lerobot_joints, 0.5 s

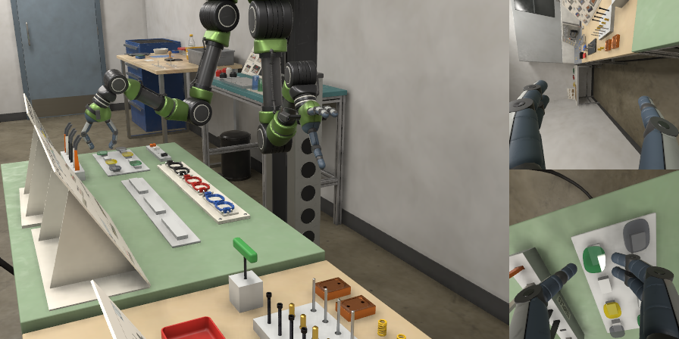R joints -10 13 108 -13 -83 -163, 580 -155 929, 0 0 -100, -99 17 0, 49, tips 0 -34 145, 12 33 146, -12 33 146. L joints 80 0 140 0 -108 0, 163 691 1087, 17 94 -31, -5 -31 -95, 126, tips 0 75 145, 12 -74 147, -12 -74 147. Torso joints 619. Base. Camera 878 1844 1429, -39 -87 -30, -91 42 -2
{"right_j1.pos": -10.1, "right_j2.pos": 13.4, "right_j3.pos": 108.3, "right_j4.pos": -12.7, "right_j5.pos": -83.5, "right_j6.pos": -163.0, "right_grip.pos": 39, "right_thumb_x.pos": 0.0, "right_thumb_y.pos": -33.6, "right_thumb_z.pos": 144.9, "right_index_x.pos": 11.5, "right_index_y.pos": 32.8, "right_index_z.pos": 146.3, "right_middle_x.pos": -11.5, "right_middle_y.pos": 33.1, "right_middle_z.pos": 146.4, "left_j1.pos": 80.4, "left_j2.pos": -0.2, "left_j3.pos": 140.2, "left_j4.pos": 0.3, "left_j5.pos": -108.1, "left_j6.pos": -0.2, "left_grip.pos": 100, "left_thumb_x.pos": 0.0, "left_thumb_y.pos": 75.2, "left_thumb_z.pos": 145.4, "left_index_x.pos": 11.5, "left_index_y.pos": -74.0, "left_index_z.pos": 146.6, "left_middle_x.pos": -11.5, "left_middle_y.pos": -74.0, "left_middle_z.pos": 146.6, "t1.pos": 618.9, "forward.pos": 0.0, "left.pos": 0.0, "turn_left.pos": 0.0}

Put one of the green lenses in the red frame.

{"right_j1.pos": -10.3, "right_j2.pos": 12.0, "right_j3.pos": 106.2, "right_j4.pos": -13.6, "right_j5.pos": -80.4, "right_j6.pos": -161.2, "right_grip.pos": 40, "right_thumb_x.pos": 0.0, "right_thumb_y.pos": -33.8, "right_thumb_z.pos": 144.9, "right_index_x.pos": 11.5, "right_index_y.pos": 33.7, "right_index_z.pos": 146.3, "right_middle_x.pos": -11.5, "right_middle_y.pos": 33.6, "right_middle_z.pos": 146.5, "left_j1.pos": 80.4, "left_j2.pos": -0.2, "left_j3.pos": 140.2, "left_j4.pos": 0.3, "left_j5.pos": -108.1, "left_j6.pos": -0.2, "left_grip.pos": 100, "left_thumb_x.pos": 0.0, "left_thumb_y.pos": 75.2, "left_thumb_z.pos": 145.4, "left_index_x.pos": 11.5, "left_index_y.pos": -74.1, "left_index_z.pos": 146.5, "left_middle_x.pos": -11.5, "left_middle_y.pos": -74.1, "left_middle_z.pos": 146.5, "t1.pos": 618.9, "forward.pos": -0.1, "left.pos": 0.2, "turn_left.pos": 0.0}
